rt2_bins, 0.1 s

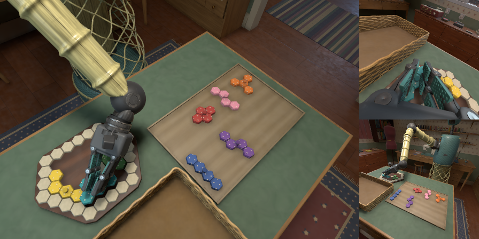R 891 -609 89, 30 -81 -51, -94 -34 0, 13. Camera 1124 -614 676, -31 43 -85, 74 67 7

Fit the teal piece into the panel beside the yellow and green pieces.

0 128 128 126 129 129 127 236
